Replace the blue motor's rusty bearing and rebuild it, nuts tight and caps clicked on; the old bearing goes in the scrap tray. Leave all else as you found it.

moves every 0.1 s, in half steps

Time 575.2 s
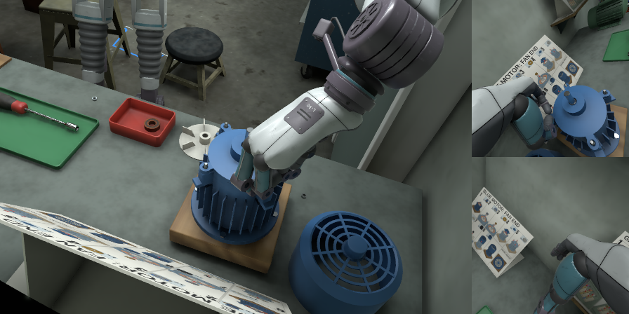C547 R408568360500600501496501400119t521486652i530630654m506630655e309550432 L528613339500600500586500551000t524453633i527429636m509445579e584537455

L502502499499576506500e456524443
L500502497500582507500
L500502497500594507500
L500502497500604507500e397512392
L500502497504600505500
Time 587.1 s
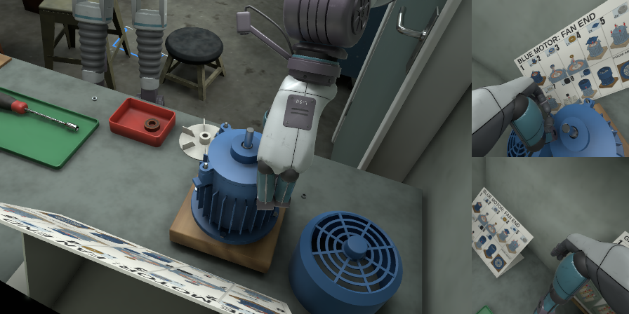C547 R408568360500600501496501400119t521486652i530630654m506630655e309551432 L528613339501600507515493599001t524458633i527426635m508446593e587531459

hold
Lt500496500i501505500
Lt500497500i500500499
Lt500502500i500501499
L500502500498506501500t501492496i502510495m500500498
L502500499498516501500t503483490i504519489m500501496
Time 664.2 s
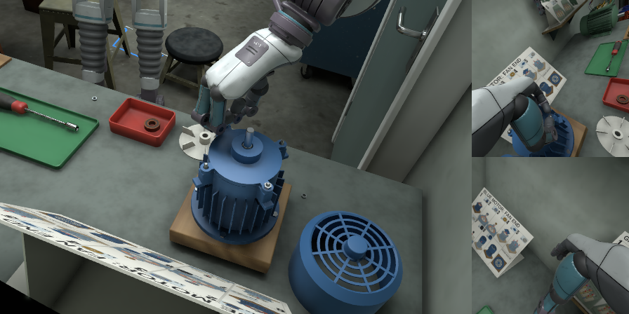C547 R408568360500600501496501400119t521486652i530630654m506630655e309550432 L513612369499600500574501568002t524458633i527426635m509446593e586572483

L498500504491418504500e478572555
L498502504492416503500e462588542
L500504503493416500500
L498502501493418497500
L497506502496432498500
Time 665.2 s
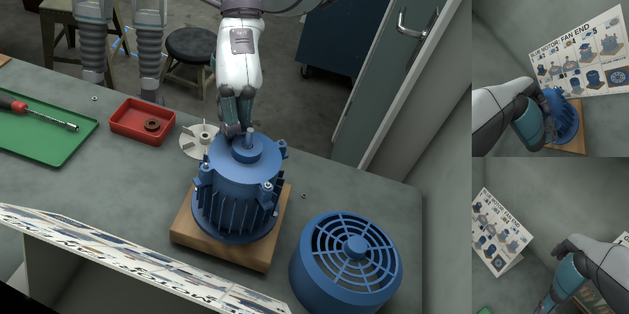C547 R408568360500600501496501400119t521486652i530630654m506630655e309550432 L513613369501600491482509598002t524458633i527426635m509446593e572597489

hold
hold
Lt500497500i500503500
Lt500495500i501505500
Li501505500
Lt500496500i500501500
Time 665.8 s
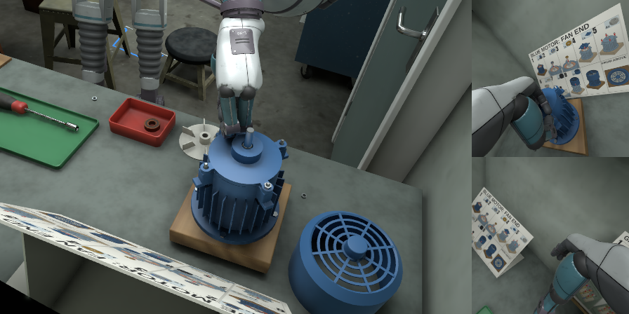C547 R408568360500600501496501400119t521486652i530630654m506630655e309550432 L513613369501600492482508598000t524453633i527428636m509446593e572597489

Lt500497500i500500499
Lt500500499i500503498
Lt500497498i501507497m500500497
Lt501495496i502510495m500501496
hold
Lt501493496i502510495m500500496
L498500501500502500500t501493497m500500496
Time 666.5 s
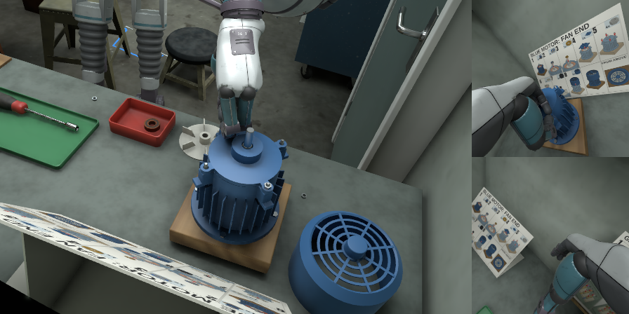C547 R408568360500600501496501400119t521486652i530630654m506630655e309550432 L513613369501600492482508598000t524454633i527429636m509446587e572597489

L498500501500508500500m500500496
L500502500502526499500m500500496
L502502499503560500500
L502502499504586502500m500500496
L503502498506588501500
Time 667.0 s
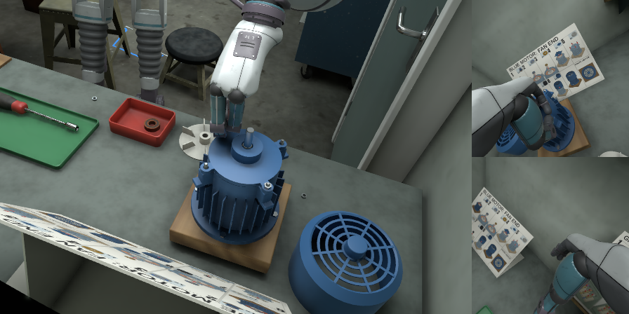C547 R408568360500600501496501400119t521486652i530630654m506630655e309550432 L513613369499600495530505595000t524454633i527429636m509446582e580586491

L503502498506584501500
L503502498504582499500m500499498
L500502497504584499500
L500502497505584496500
L500502497504590495500m500498499
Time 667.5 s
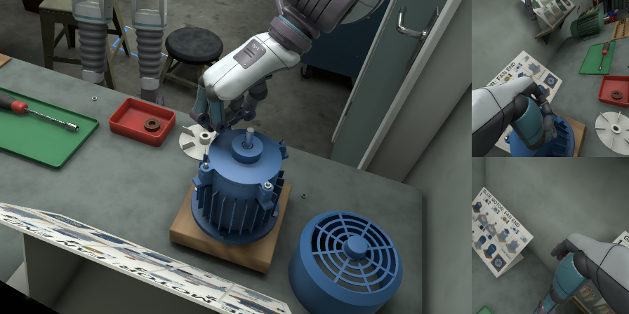C547 R408568360500600501496501400119t521486652i530630654m506630655e309550432 L513613369501600499589500546000t524454633i527429636m509445579e582577481

L500502497505600494500
L499502498504602492500e455490404
L499502498503594493500
L499502498501578494500
L500502500499558496500
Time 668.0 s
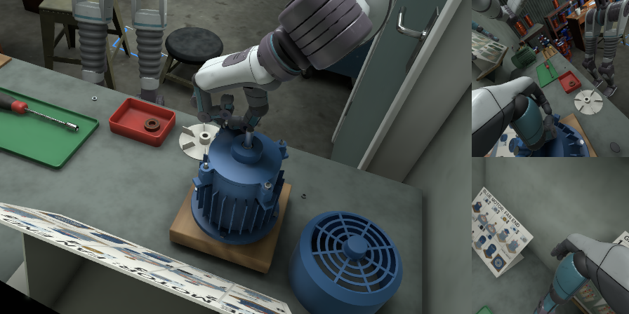C547 R408568360500600501496501400119t521486652i530630654m506630655e309550432 L512613369505600497594494466000t524454633i527430636m509444578e572576460

L502502499500538497500
L502502499500518497500
hold
L502502499502500499500
hold
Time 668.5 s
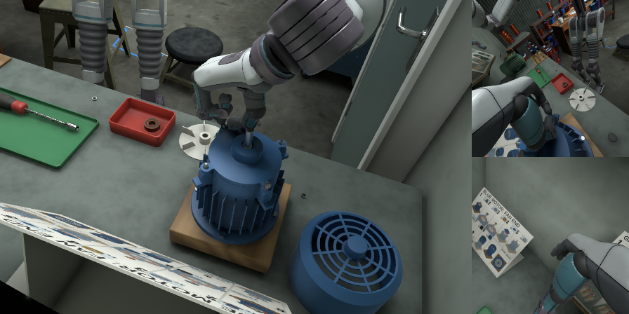C547 R408568360500600501496501400119t521486652i530630654m506630655e309550432 L512613369506600497589493455000t524454633i527430636m509444578e569575455

hold
Lt501495498i501505498
Lt500499500i500501500
Lt500501500i500499500
hold
Lt500502500i500499500
Lt500502500i500498500
Lt500502500i499497500
Lt500502500i499497500
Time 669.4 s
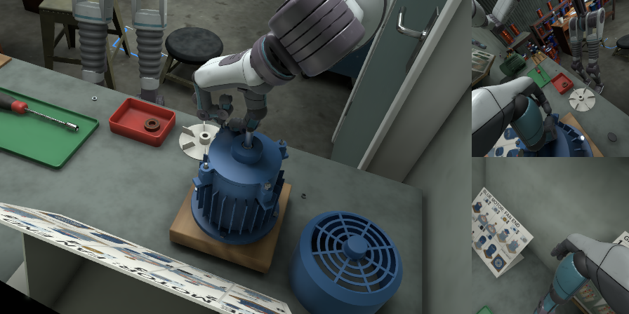C547 R408568360500600501496501400119t521486652i530630654m506630655e309550432 L513614368506600497589493455001t524457633i527427635m509444578e569575455

hold
Li500498500
L500500500500498500500
L500500500500492500500i500499500m500501502e507494507
L500498500501472502500i500501500m500501507
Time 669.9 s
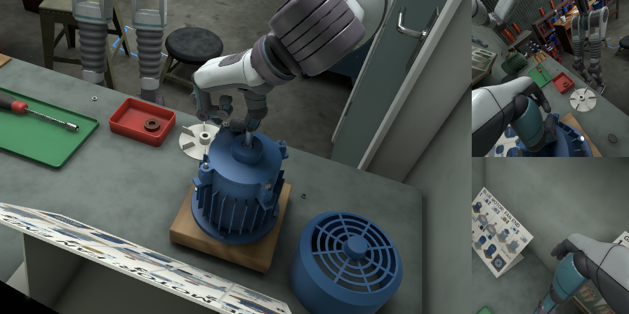C547 R408568360500600501496501400119t521486652i530630654m506630655e309550432 L512614368506600498591493460003t524458633i527424635m509444579e569575456

L502494499501438504500
L504494499499410506500m500500507
L506494501497396507500m500500507
L505496504497394510500m500500506
L502498503494404509500m500501505
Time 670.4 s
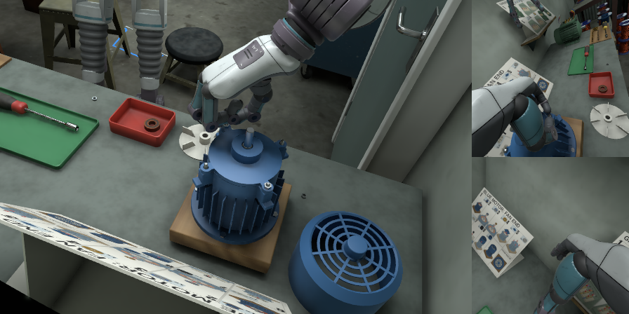C547 R408568360500600501496501400119t521486652i530630654m506630655e309550432 L513612369502600502590498543002t524458633i527425635m509445591e581575474

L501500502493414507500m500500502
L500500503493418507500m500500501e528496566
L497500502492418506500e494550561
L498500504490416503500e468584548
L499502506491414501500
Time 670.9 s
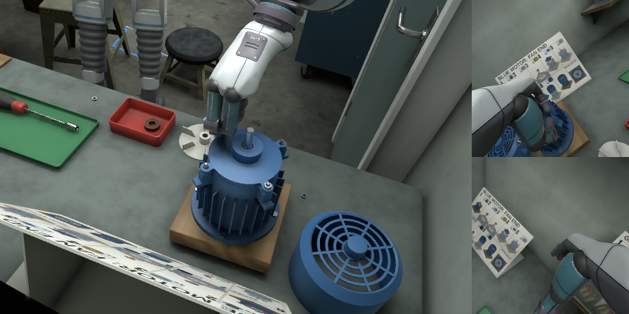C547 R408568360500600501496501400119t521486652i530630654m506630655e309550432 L513612369497600495534505594002t524458633i527425635m509445592e583582490

L500502503494416499500e454570511
L498502501495426496500
L496506501495444496500
L496508501498464497500
hold
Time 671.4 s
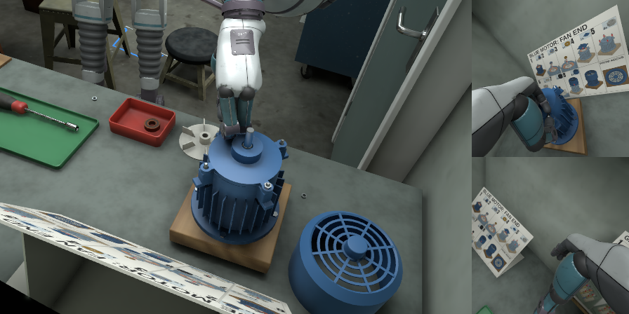C547 R408568360500600501496501400119t521486652i530630654m506630655e309550432 L513613369501600491483508598002t524458633i527425635m509445592e572597490

L502500499500496497500
hold
hold
L498500501t500497500i500503500
Lt500495500i501505500
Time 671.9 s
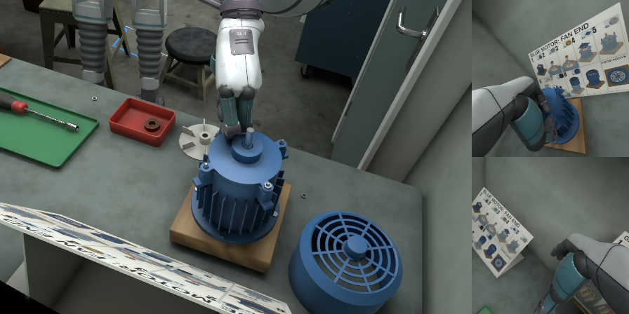C547 R408568360500600501496501400119t521486652i530630654m506630655e309550432 L513613369502600492482508598000t524457633i527427635m509445592e571597490

Li501505500
Lt500496500i500501500
Lt500497500i500500499
Lt500500499i500503499
Lt500498498i501506497m500500498
Lt501495497i502510496m500501496
Lt501494496i502510495
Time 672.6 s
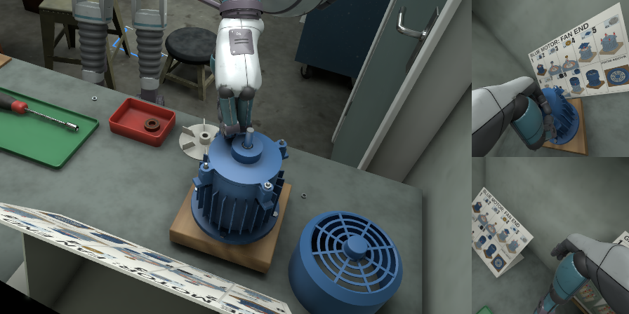C547 R408568360500600501496501400119t521486652i530630654m506630655e309550432 L513613369502600492482508598000t524453633i527429636m509445590e571597489

Lt501493496m500500496
L501502502500504500500m500500496
L501502502500510500500m500500496
L500502500501528502500m500500496
L502502499503562500500
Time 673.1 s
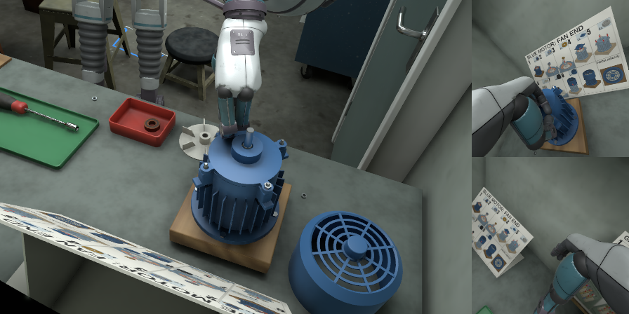C547 R408568360500600501496501400119t521486652i530630654m506630655e309550432 L513613369501600492492508599000t524454633i527429636m509446584e574595491

L503502498504586499500t501493497m500500496
L503502498506588501500
L503502498506584501500e536434479
L503502498504582499500m500499498
L502502496504584499500
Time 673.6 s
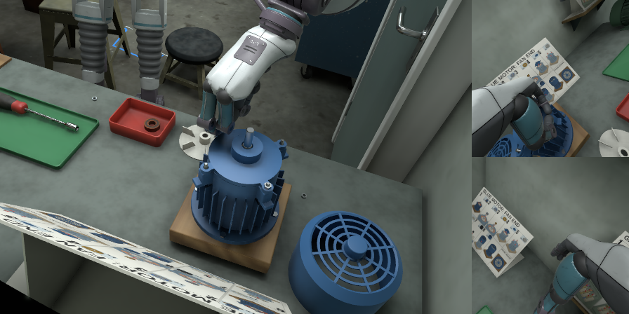C547 R408568360500600501496501400119t521486652i530630654m506630655e309550432 L513613369499600497565503576000t524454633i527429636m509446580e585577487

L502502496506584498500
L500502497504590495500
L500502497504600492500
L499502498504602492500e453492403
L499502498503594493500
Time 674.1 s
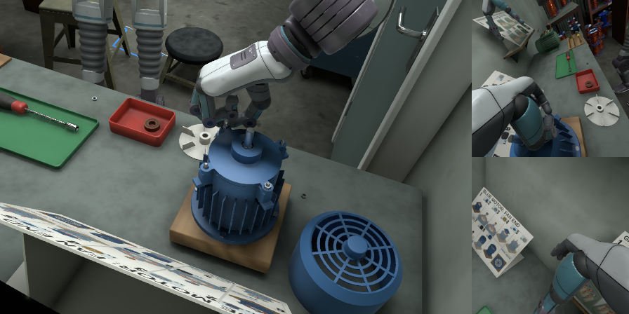C547 R408568360500600501496501400119t521486652i530630654m506630655e309550432 L513614369504600499600496499000t524454633i527429636m509445579e576577467

L499502498501576494500
L499502498499556496500
L500502497500536497500
hold
L502502499502504499500
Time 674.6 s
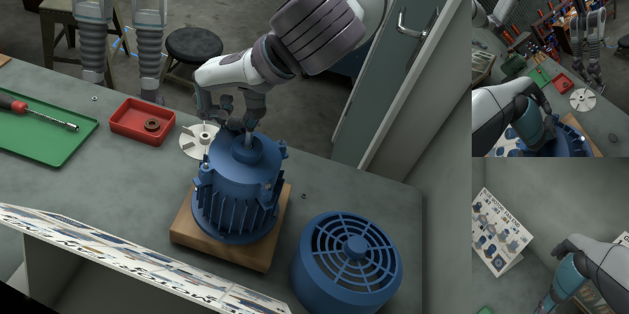C547 R408568360500600501496501400119t521486652i530630654m506630655e309550432 L513614369506600497589494456000t525454633i527429636m509445579e569575456

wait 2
Lt501496498i501505498
Lt500499500i500501500
Lt500501500i500499500
hold
Lt500502500i500498500
Lt500502500
Lt500502500i499497500
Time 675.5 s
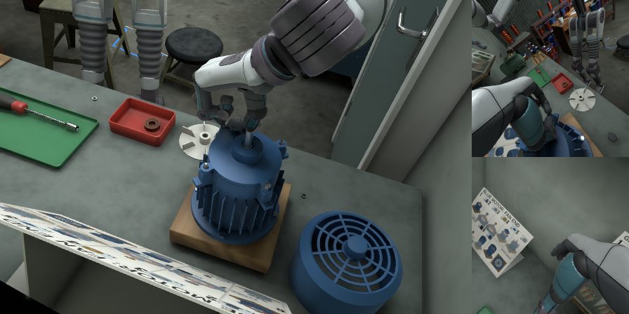C547 R408568360500600501496501400119t521486652i530630654m506630655e309550432 L513614368506600497589493455000t524456633i527428635m509445579e569575456

Lt500502500i499497500
Li499497500
hold
L500500500500498500500
L500500500500492500500m500501505
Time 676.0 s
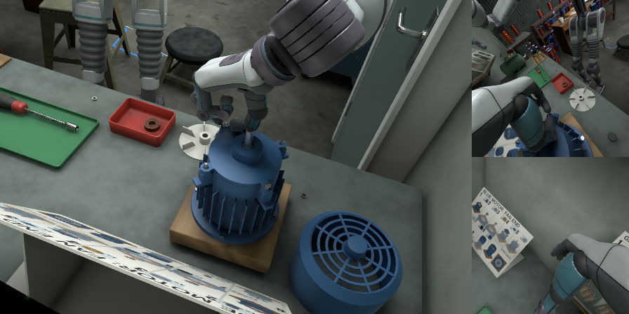C547 R408568360500600501496501400119t521486652i530630654m506630655e309550432 L513614368506600497589493456002t524458633i526425635m509445579e569575456

L500498500500470500500i500501500m500500507e518498522
L502494499501434504500m500500507
L504492499500406507500m500500508
L506494501499394508500m500500507
L505498504497396510500
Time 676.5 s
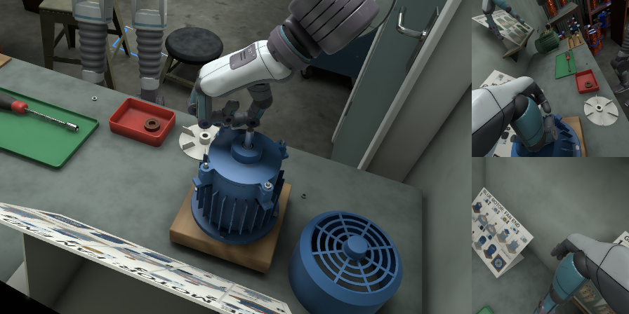C547 R408568360500600501496501400119t521486652i530630654m506630655e309550432 L513613368504600501598496518002t524458633i527425635m509446590e578575470

L502498503494406509500
L501498502493414507500
L498500501492418506500e525498566
L497500502491418504500e490554559
L498500504492416503500e467584546
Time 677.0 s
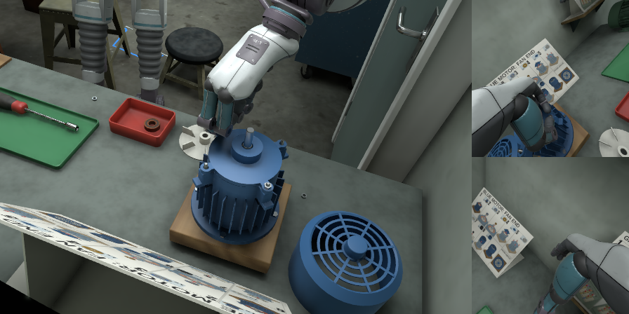C547 R408568360500600501496501400119t521486652i530630654m506630655e309550432 L513612369498600497554503584002t524458633i527425635m509445592e585578488

L501502504493414500500
L498500501492416499500e453570509
L497504502493428497500
L497506502498446497500
L499504498498466497500
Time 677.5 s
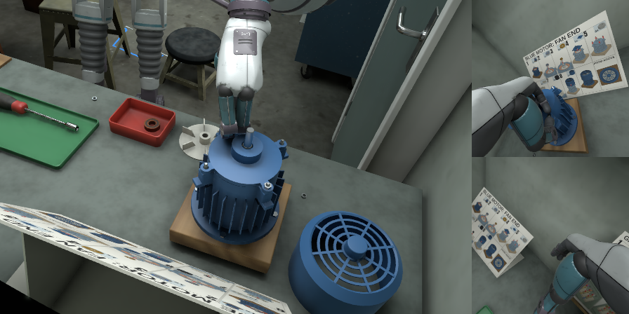C547 R408568360500600501496501400119t521486652i530630654m506630655e309550432 L513613369500600492489508599002t524458633i527425635m509445592e573596491

L499502498
L500500500500496497500
hold
hold
Lt500497500i501504500
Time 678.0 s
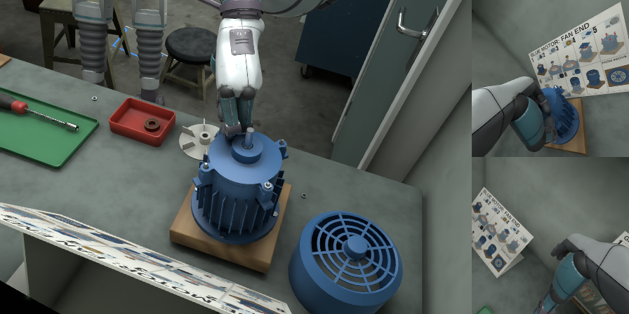C547 R408568360500600501496501400119t521486652i530630654m506630655e309550432 L513613369502600492482508598002t524458633i527425635m509445592e571597489

L500502500t500495500i501505500
Li501505500
Lt500496500i500501500
Lt500501500i500501499
Lt501492495i502510494m500500499
Lt503482489i504519488m500501496
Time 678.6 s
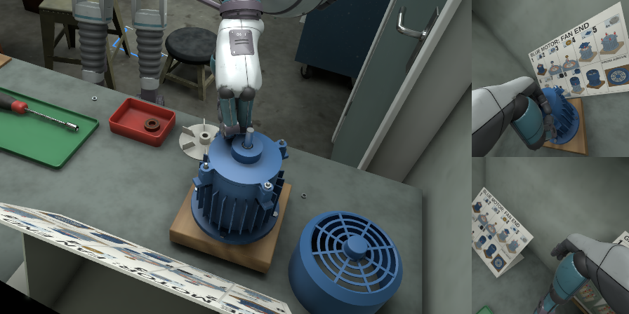C547 R408568360500600501496501400119t521486652i530630654m506630655e309550432 L513613369502600492482508598000t525453633i528429636m509445592e571597489

Lt504476485i505525483
Lm500500496
Lt504475485i506526483m500500496
Lm500500496
Lm500500496
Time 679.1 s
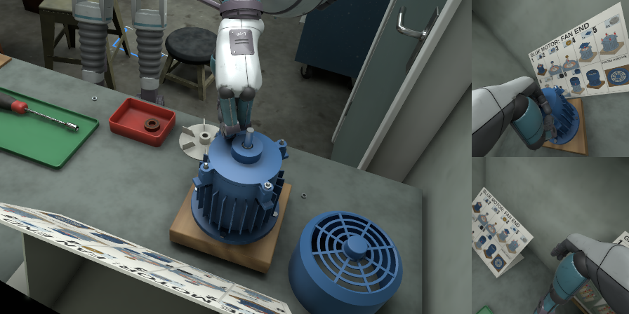C547 R408568360500600501496501400119t521486652i530630654m506630655e309550432 L513613369502600492482508598000t524453633i527429636m509446585e571597489

L501502502500504500500
L501502502500510500500t504475484i506526482m500500496
L500502500503534500500
L502502499503568500500
L503502498504588502500m500499498
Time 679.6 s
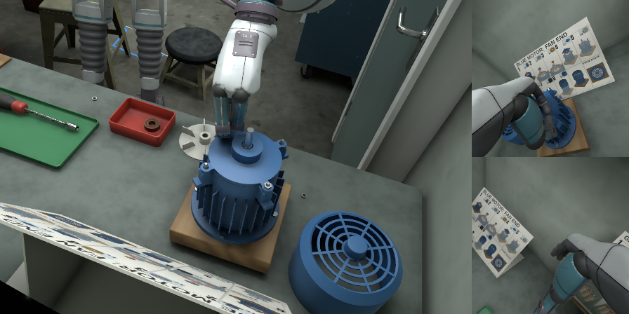C547 R408568360500600501496501400119t521486652i530630654m506630655e309550432 L513613369500600493518507598000t524453633i527429636m509446580e577590491

L503502498506590501500
L503502498504586499500e533436474
L500502497504584499500
L500502497506584498500
L500502497505586496500
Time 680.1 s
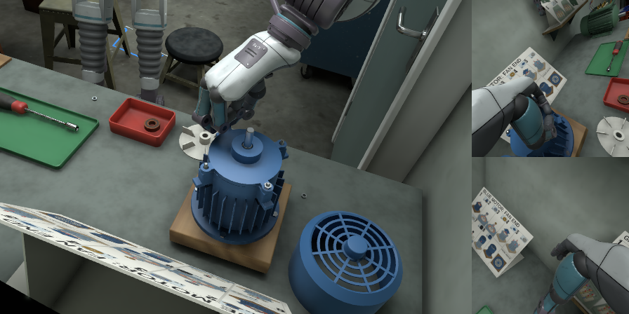C547 R408568360500600501496501400119t521486652i530630654m506630655e309550432 L513613369499600499583501556000t525453634i527429636m509445579e583577483

L500504497504590495500
L499504498503592493500
L499504498501590492500e458492414
L499504498501584492500
L500504500503576493500
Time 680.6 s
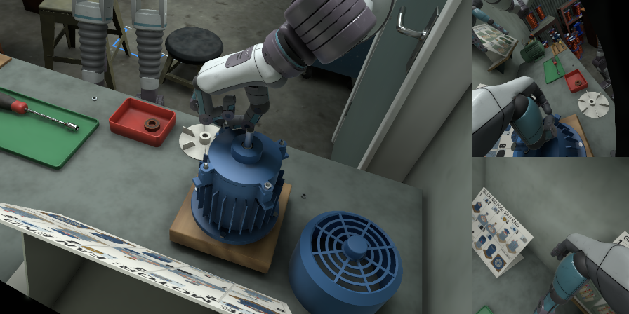C547 R408568360500600501496501400119t521486652i530630654m506630655e309550432 L513613369505600498597495478000t525454634i527429636m509445579e574576463

L500504500501558494500e473488448
L500504500500540497500
L502502499500520497500
hold
hold
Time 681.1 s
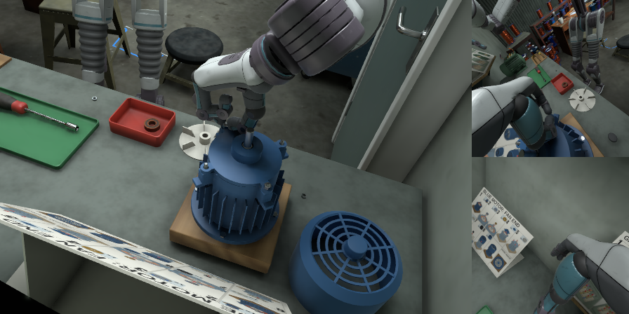C547 R408568360500600501496501400119t521486652i530630654m506630655e309550432 L512613369506600497589493455000t525454634i527429636m509445579e569575455

Lt502483489i504517489
L502504499t500496498i501505498
Lt500501500i500499500
hold
Lt500501500i500498500
Lt500502500
Lt500505500i499495501
Lt500504500i499495501
Li499494501
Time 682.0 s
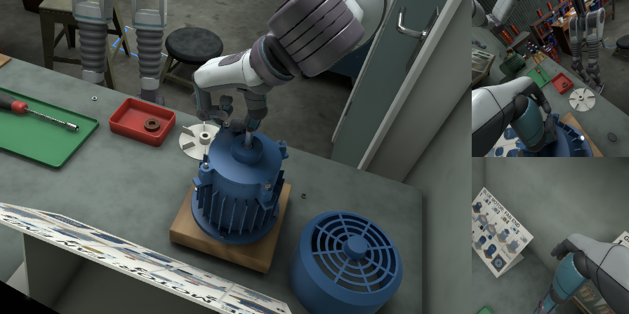C547 R408568360500600501496501400119t521486652i530630654m506630655e309550432 L513614368506600497589493455003t525459634i527425636m509445579e569575455

hold
Li500499500m500501503
Li500502500
L500500500500498500500
L500500500500492500500t500499500m500500501
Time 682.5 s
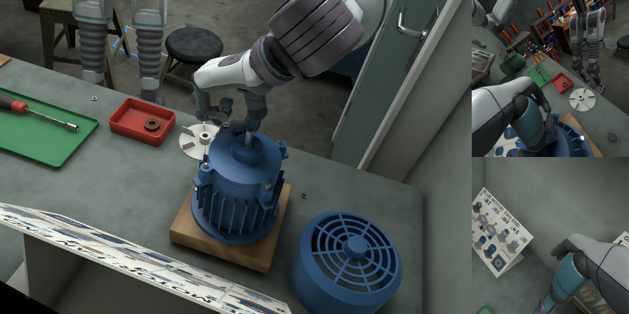C547 R408568360500600501496501400119t521486652i530630654m506630655e309550432 L513614368507600497590493456004t525459634i526424636m509446582e569575455

L502498499500476503500
L502494499501442504500m500500501
L503492500501412504500m500500505
L504494502499396508500i500501499m500500507
L505498504497394510500t499500499m500500507
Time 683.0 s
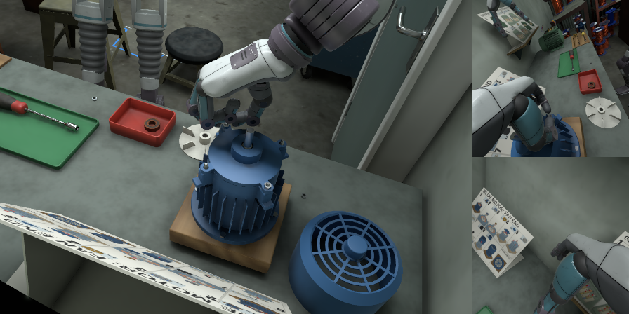C547 R408568360500600501496501400119t521486652i530630654m506630655e309550432 L513613368503600501597497524002t525458634i526425636m509446588e578575469

L504500505494404509500m500500505
L501500502493414507500t499500500m500500504
L498500501493418507500
L497500502492418506500e496544560
L498500504492416503500e467586551
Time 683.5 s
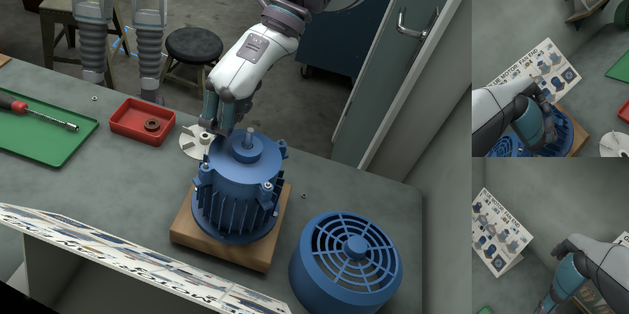C547 R408568360500600501496501400119t521486652i530630654m506630655e309550432 L513612369497600497550504587002t524458633i527425635m509446593e585576487

L499504506493414500500e459584535
L500502503492416499500
L497504502493424497500
L497508502496442498500
L497504500498462497500
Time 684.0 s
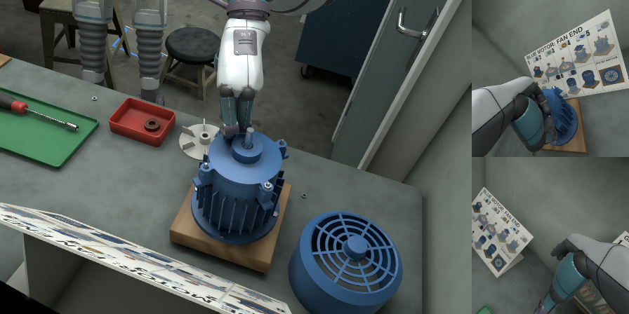C547 R408568360500600501496501400119t521486652i530630654m506630655e309550432 L513613369500600492487508599002t524458634i527425635m509446593e574595491

L497502500500482497500
hold
hold
hold
hold
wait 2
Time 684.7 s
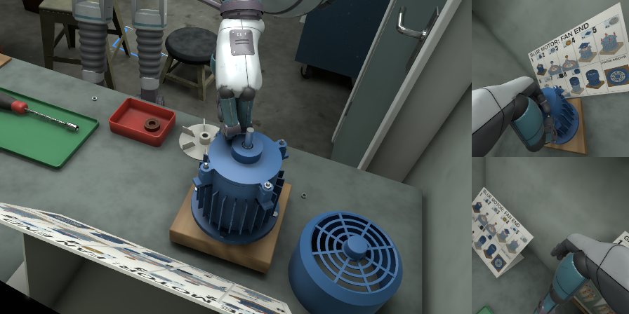C547 R408568360500600501496501400119t521486652i530630654m506630655e309550432 L513613369501600492482508598002t524458633i527425635m509446593e571597490

Lt500497500i500503500
Lt500495500i500505500
hold
Lt500496500i500501500
Lt500496500
Lt501494496i502508496m500500499
Lt503485490i504518489m500500496
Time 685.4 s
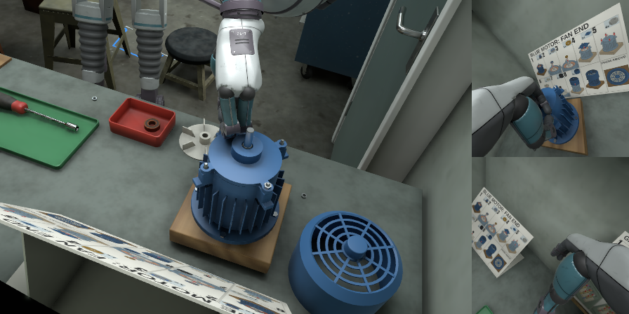C547 R408568360500600501496501400119t521486652i530630654m506630655e309550432 L513613369501600492482508598000t524453634i527428636m509446593e571597490

Lt504477484i506526482
Lt504476484m500500496
Lt504476485m500500496
Lt503479488i505523486m500500496
Lt503483490i504519488m500500496
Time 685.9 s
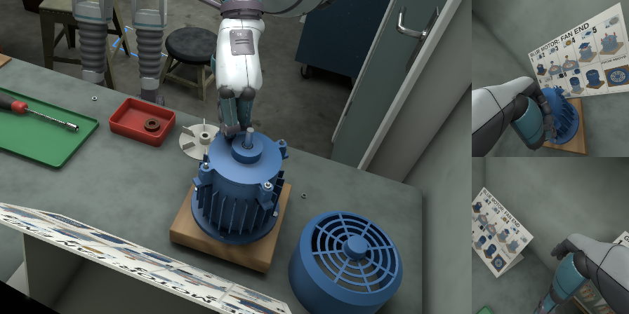C547 R408568360500600501496501400119t521486652i530630654m506630655e309550432 L513613369501600492482508598000t524453633i527428636m509446586e571597489

L500502500500502500500t502485492i503517490m500500496
L501502502500508500500t503482490i504520488m500500496
L500502500500526500500t503480488i502521486m500500496
L502502499502562499500t505478486i499522484
L506504498504586499500t507475484i504525481m500499498
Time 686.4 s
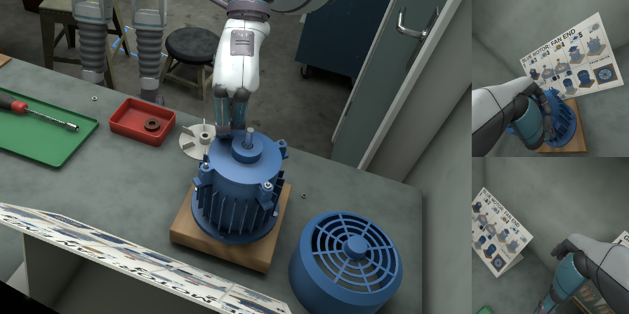C547 R407568360500600501496501400119t521486652i530630654m506630655e309550432 L512613369500600493506507600000t521453633i528429637m509446580e577591491

L508502497506590501500
L506502495506588501500m500499499
L508502494504584499500
L507502493505582496500
L507502493505586496500
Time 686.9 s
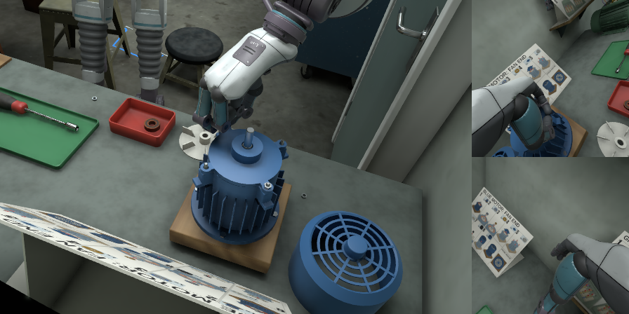C547 R408568361500600501496501400119t521486652i530630654m506630655e309550432 L512613369500600498576501565000t521454633i527430636m509444579e583578484

L504504492505590496500
L503504493504590495500
L503504493503590493500
L501504494501586492500e465484417
L501504494500578493500
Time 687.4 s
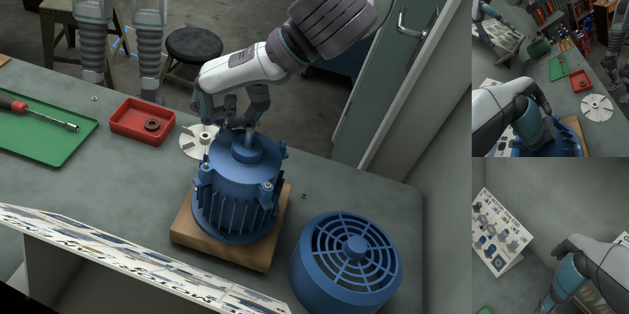C547 R408568360500600501496501400119t521486652i530630654m506630655e309550432 L513613369504600498599495488000t524454634i527429637m509444579e574576464

L499504496501562494500
L499504496502544496500
L500504497502524499500
hold
L500504497
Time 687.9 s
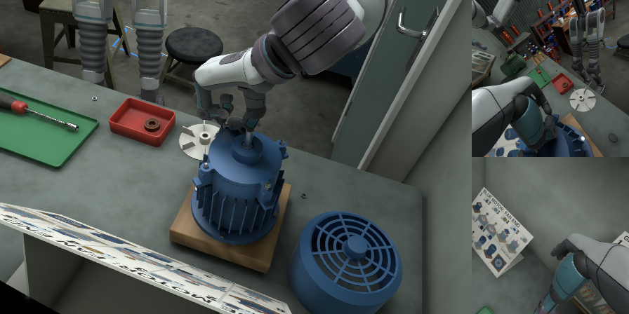C547 R408568360500600501496501400119t521486652i530630654m506630655e309550432 L513613369505600497589494455000t525454634i527429637m509444579e570575456

hold
Lt503479487i504520487
Lt501492496i501507496
Lt500501500i500499500
hold
Lt500501500
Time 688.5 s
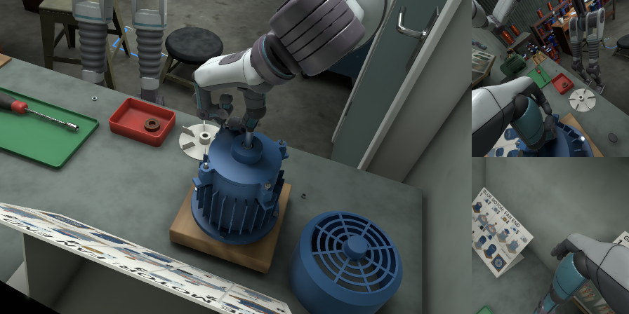C547 R408568360500600501496501400119t521486652i530630654m506630655e309551432 L512614369506600497589494455000t525455634i527429636m509444579e569575456

Lt500502500i500498501
Lt500504500i499495501
Lt500503500i499494501
Li499494501
Li499495501
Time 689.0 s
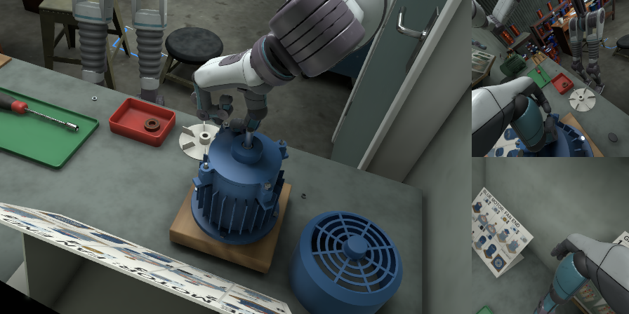C547 R408568360500600501496501400119t521486652i530630654m506630655e309550432 L512614369506600497589494455004t525458634i526424636m509444579e569575455

Li500499500m500501502
Li500501500
L500500500499498498500m500500502
L502500499500492500500
L502500499501482502500
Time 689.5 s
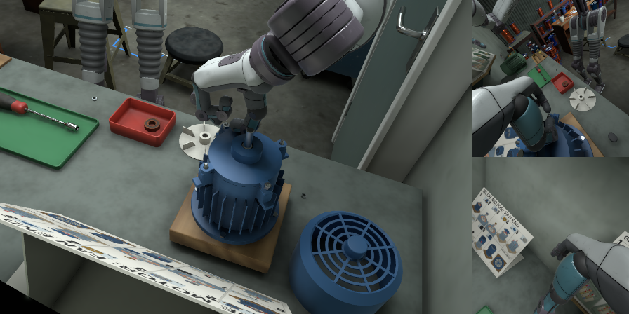C547 R408568360500600501496501400119t521486652i530630654m506630655e309550432 L513614368506600497590493457004t525459634i526424637m509445581e570575456

L502496499501450502500i500501499m500501505
L503492500501416504500t499499499m500500507
L504492502499398508500i500502499m500500508e557496590
L505498504497394510500m499500507
L502500503494402509500
